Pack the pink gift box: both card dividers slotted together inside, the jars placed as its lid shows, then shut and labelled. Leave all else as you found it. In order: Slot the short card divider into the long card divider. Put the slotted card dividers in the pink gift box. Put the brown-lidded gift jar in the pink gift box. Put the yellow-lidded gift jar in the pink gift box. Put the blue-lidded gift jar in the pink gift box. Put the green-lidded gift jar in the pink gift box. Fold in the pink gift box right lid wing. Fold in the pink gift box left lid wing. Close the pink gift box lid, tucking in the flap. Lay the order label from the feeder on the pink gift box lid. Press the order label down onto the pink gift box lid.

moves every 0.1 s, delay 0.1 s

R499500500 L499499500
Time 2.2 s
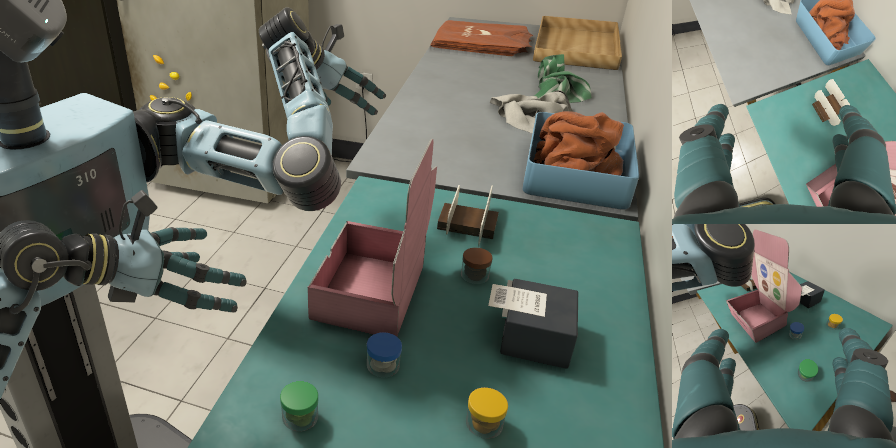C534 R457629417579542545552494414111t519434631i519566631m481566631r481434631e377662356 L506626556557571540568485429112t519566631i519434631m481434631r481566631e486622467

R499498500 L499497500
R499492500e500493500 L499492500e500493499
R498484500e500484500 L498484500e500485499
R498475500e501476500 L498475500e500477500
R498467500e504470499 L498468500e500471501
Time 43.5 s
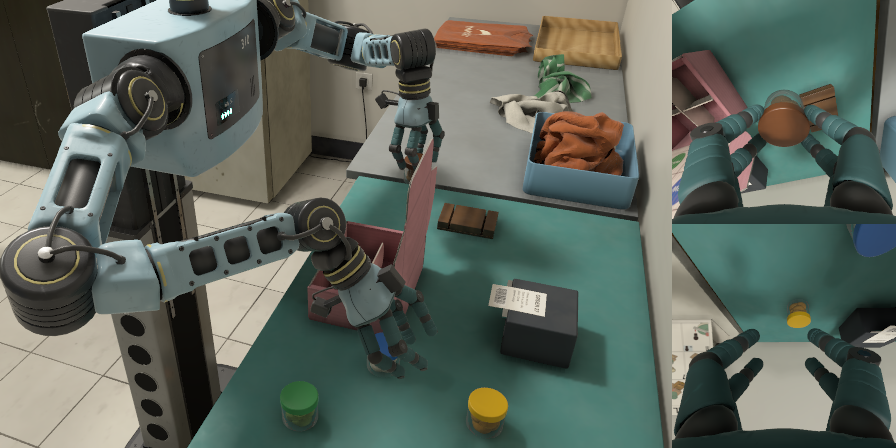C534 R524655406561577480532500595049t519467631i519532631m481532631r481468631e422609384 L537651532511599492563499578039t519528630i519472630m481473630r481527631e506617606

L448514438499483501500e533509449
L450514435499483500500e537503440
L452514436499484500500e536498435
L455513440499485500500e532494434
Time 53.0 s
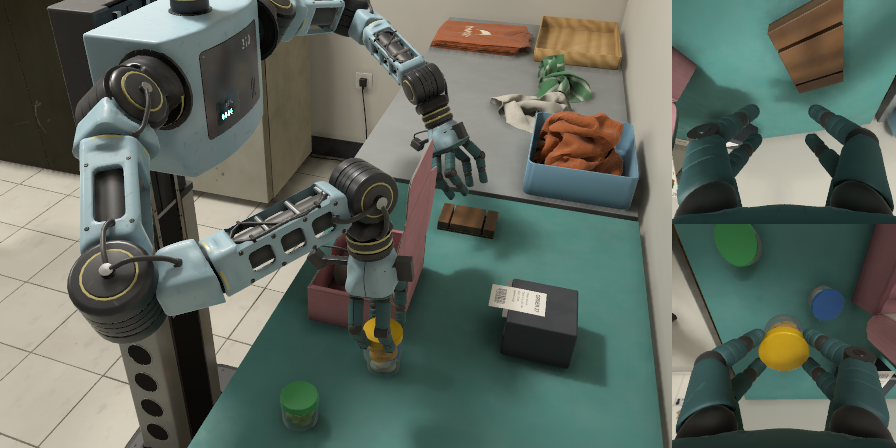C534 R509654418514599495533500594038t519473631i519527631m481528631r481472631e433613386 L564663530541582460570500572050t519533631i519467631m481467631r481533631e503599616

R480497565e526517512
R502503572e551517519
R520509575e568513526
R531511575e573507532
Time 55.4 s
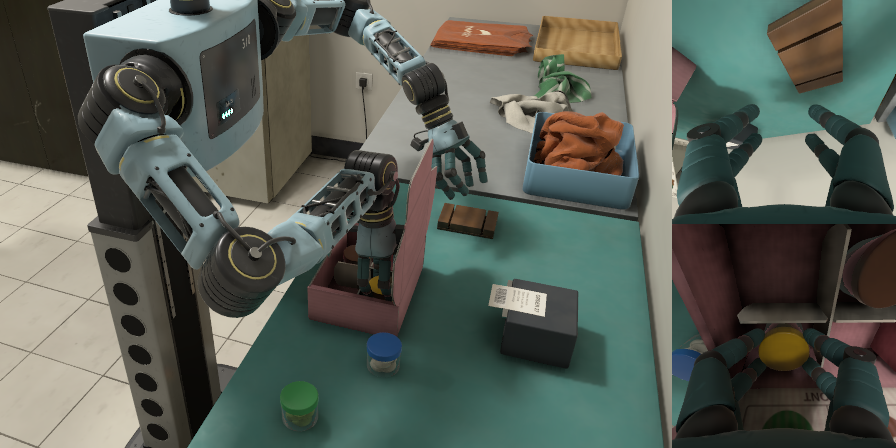C534 R519680469513599495533500595038t519473631i519527631m481528631r481472631e467626409 L564664531541582460570500572050t519533631i519467631m481467631r481533631e503599616

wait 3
Rt500504499i500493498m500492498r500508498
R499498499t500499500i500501500m500499500r500501500
Rt500498500i500502500m500502500r500498500
R499496499t500496500i500504500m500504500r500496500
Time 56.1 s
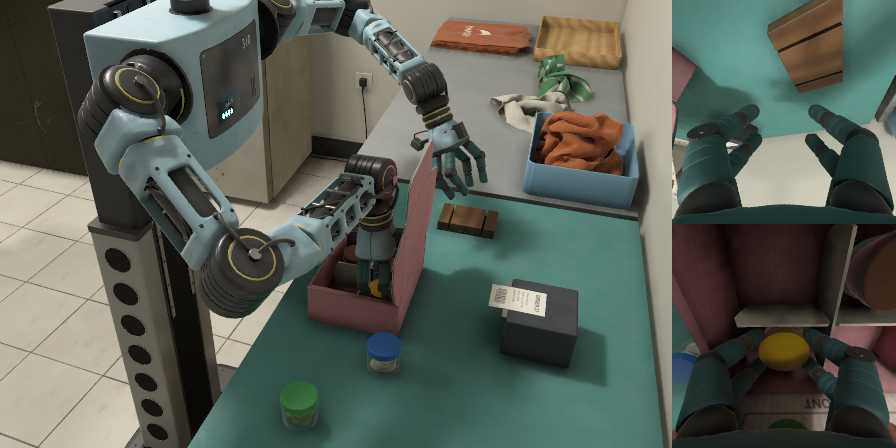C534 R519680469513599496533500595039t519472631i519528631m481529631r481471631e467626410 L564664531541582460570500572050t519533631i519467631m481467631r481533631e503599616

R499489499t500496500i500504500m500504500r500496500
R498480499
R496466498500498500500t500498500
R492455494500495500500i500502500
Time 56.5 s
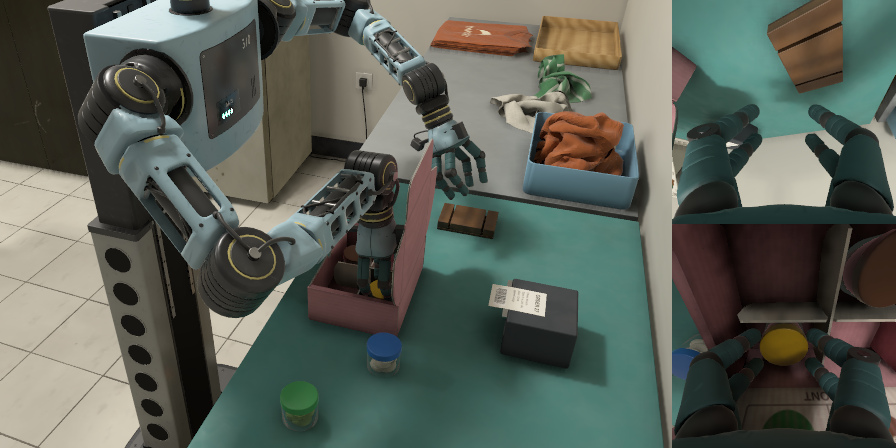C534 R519677469513599496533500595047t519468631i519532631m481533631r481467631e467625409 L564664531541582460570500572050t519533631i519467631m481467631r481533631e503599616

R479457483501485499500t500499500
R465467470502474497500
R456481457502464496500
R455492448502457494500
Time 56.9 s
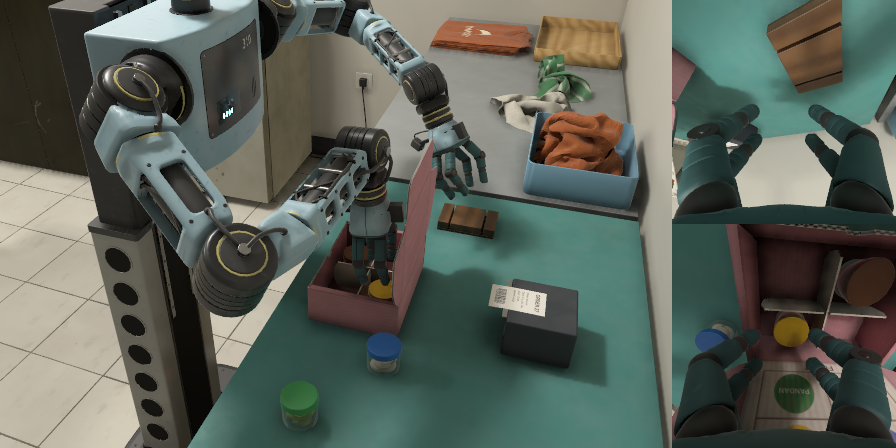C534 R515665465515599498521499598050t519467631i519533631m481534631r481467631e464621403 L565664531541582460570500572050t519533631i519467631m481467631r481533631e503599616

R467499439502454493500
R483504434501454492500
R503510434500457491500
R519515441500462491500
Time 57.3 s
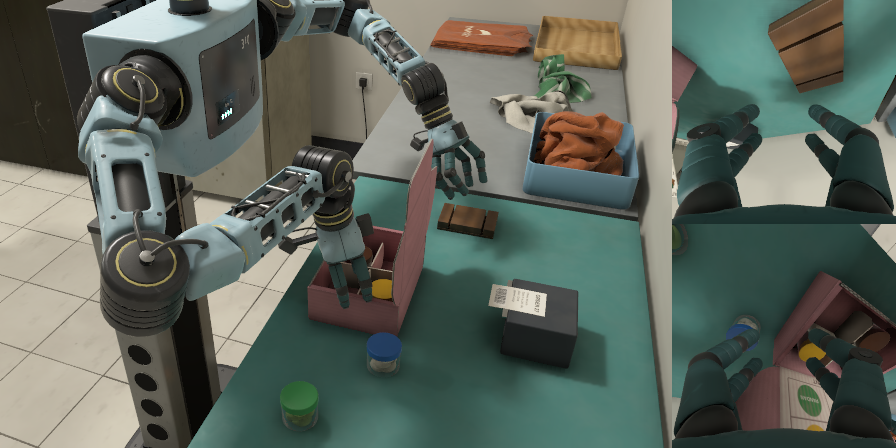C534 R504664448520598509474496596050t519467631i519533631m481534631r481467631e441611386 L564663530541582460570500572050t519533631i519467631m481467631r481533631e503599616

R528519460500473493500
R530520479499484496500
R522515494
hold
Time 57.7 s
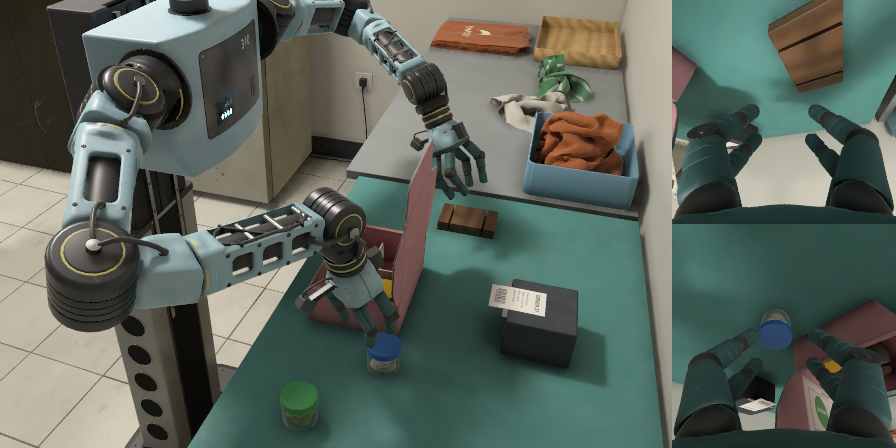C534 R512669433523596517442499581050t519467631i519533631m481534631r481467631e435608384 L564664530541582460570500572050t519533631i519467631m481467631r481533631e503599616

R504503502
hold
hold
hold
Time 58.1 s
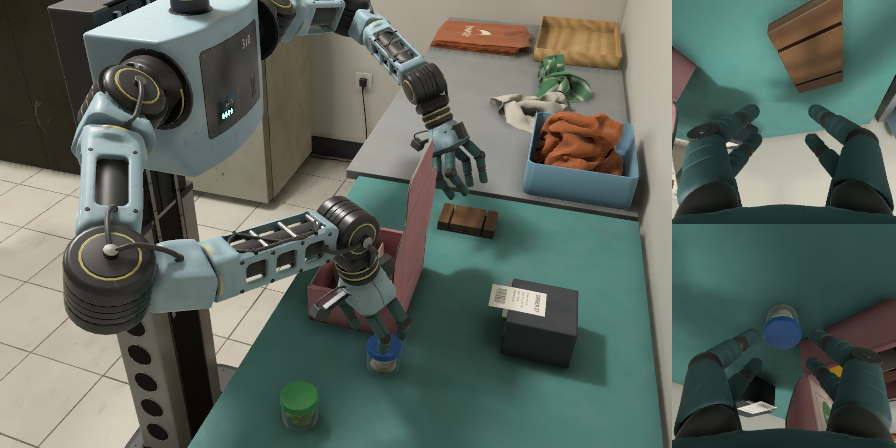C534 R514671433523596517441500581050t519467631i519533631m481534631r481467631e436609384 L564663530541582460570500572050t519533631i519467631m481467631r481533631e503599616

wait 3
R499500500
hold
hold
R502507502t500495500i500505500m500504500r500495500
R505514503
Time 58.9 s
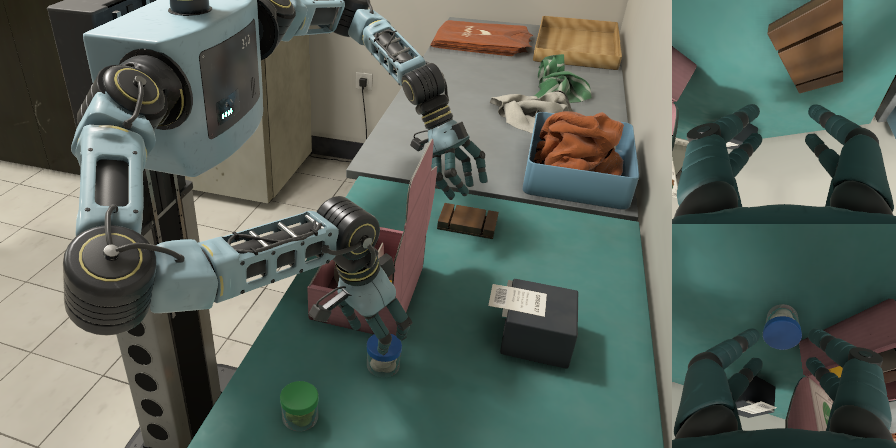C534 R514671433523596517441500581050t519467631i519533631m481534631r481467631e436609384 L564664530541582460570500572050t519533631i519467631m481467631r481533631e503599616

R506521504m500504500
R506523503
R503523503e506508504
R501520501e504505503
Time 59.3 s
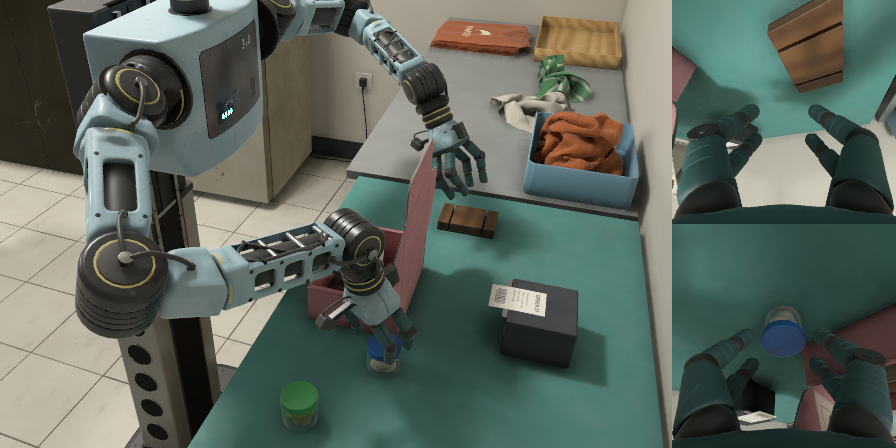C534 R516677434523596517441500581059t519462631i519538631m481537631r481462631e438612386 L564664530541582460570500572050t519533631i519467631m481467631r481533631e503599616

R499513501
R499507500
hold
hold
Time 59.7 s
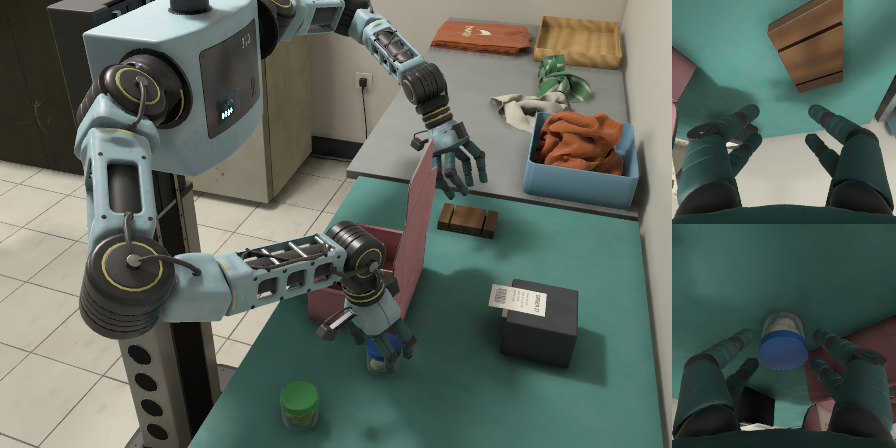C534 R517682434523596517441500581059t519462631i519538631m481538631r481462631e439613387 L564663530541582460570500572050t519533631i519467631m481467631r481533631e503599616

hold
R499500500t500506500i500494500m500494500r500506500
Rt500512500i500488500m500488500r500512500
R499501500t500512500i500488500m500488500r500512500
Rt500501500i500498500m500498500r500502500
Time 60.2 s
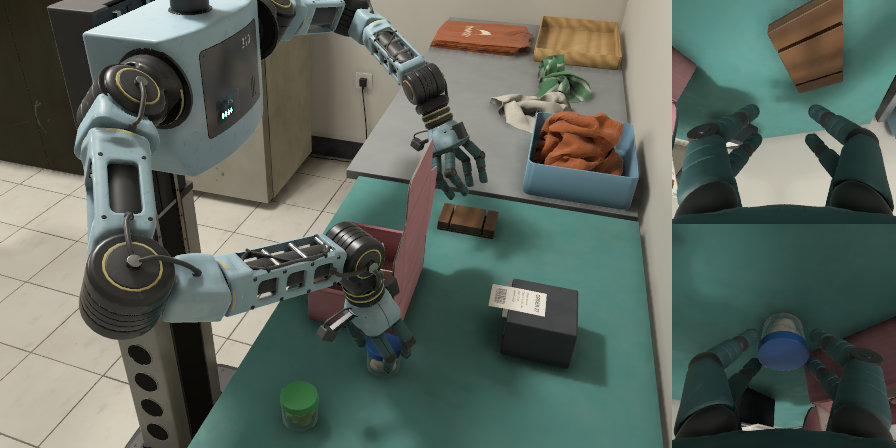C534 R517682434523596517441500581042t519471631i519530631m481530631r481470631e439613387 L564664530541582460570500572050t519533631i519467631m481467631r481533631e503599616

R499501500t500502499i500494499m500493498r500507498
Rt500506498i500489497m500486496r500513496
Rt500510498i500484497m500483496r500517496
hold
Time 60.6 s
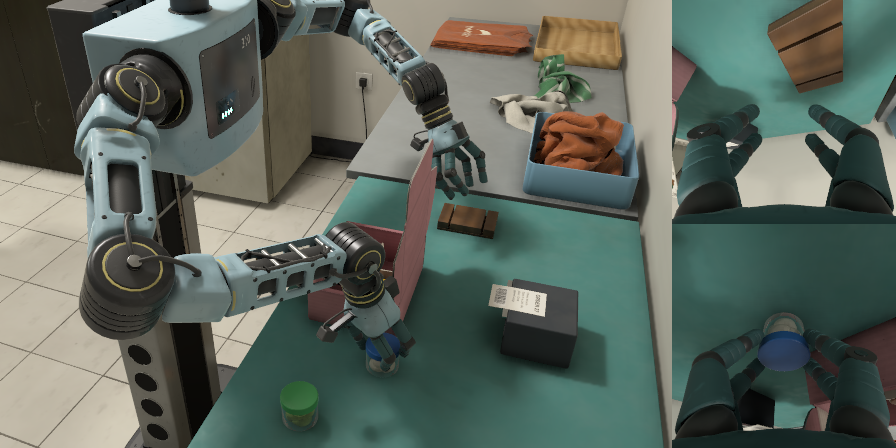C534 R517682434523596517441500581037t519473630i519527631m481528631r481471631e439613387 L564664530541582460570500572050t519533631i519467631m481467631r481533631e503599616

Ri500487497
hold
R499498500
R494487500
R487473500
R478456501500503500500
R471446505500506501500
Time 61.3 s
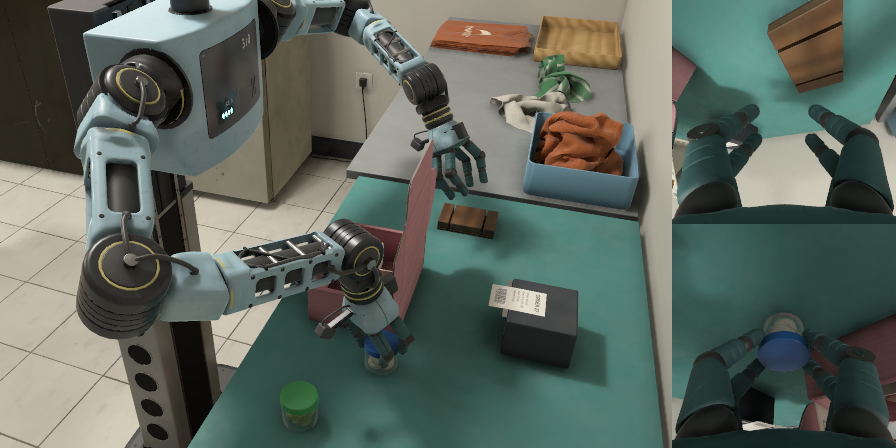C534 R515679434523596517441500581037t519473630i519527631m481528631r481471631e438612386 L565664530541582460570500572050t519533631i519467631m481467631r481533631e503599616

R466440512500512502500
R466440520500518504500
R475448536500525505500
R489460551500531506500
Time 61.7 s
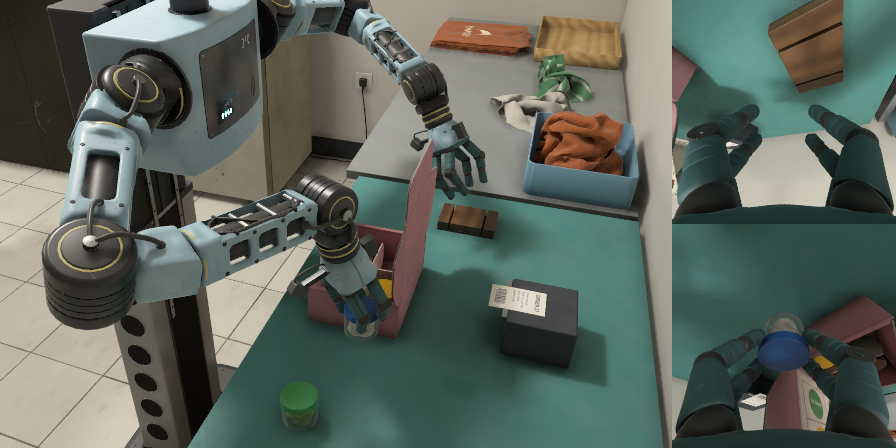C534 R505660438524596513453499588037t519473630i519527631m481528631r481471631e433604383 L564663530541582460570500572050t519533631i519467631m481467631r481533631e503599616

R509479565500534505500e577524528
R526495572499534504500
R537507575499533503500
R541512576499531502500
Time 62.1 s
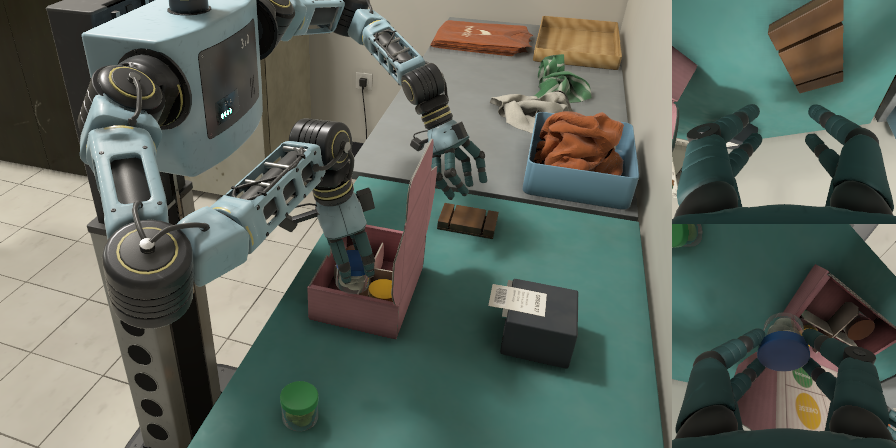C534 R508653457521598505486498599037t519473630i519527631m481528631r481471631e458612394 L564664530541582460570500572050t519533631i519467631m481467631r481533631e503599616

R541513575499530501500
R539513572499529500500
R533511561499525499500
R526509547499519499500
